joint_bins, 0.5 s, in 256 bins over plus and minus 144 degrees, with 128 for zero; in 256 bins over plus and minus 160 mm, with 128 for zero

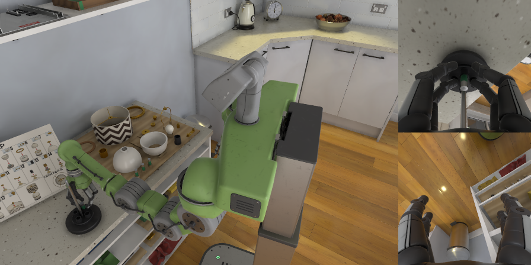R joints 66 -20 58 70 54 -139 -58, 233 -543 668, 0 0 -100, 71 71 0, 126, tips 18 -74 147, 18 74 147, -18 74 147, -18 -74 147. L joints -9 41 38 31 108 152 139, 643 144 825, -5 14 -99, -96 -29 1, 24, tips 18 20 146, 18 -20 147, -18 -20 146, -18 20 146. Torso joints 540. Base. Camera -97 622 1734, 32 -73 -61, -92 -39 -3

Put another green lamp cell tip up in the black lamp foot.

128 128 128 128 128 128 128 255 128 128 128 128 128 128 128 128 128 128 128 128 123 123 141 123 125 130 112 51 128 128 128 128 128 128 128 127 128 128 128 128 128 128 128 128
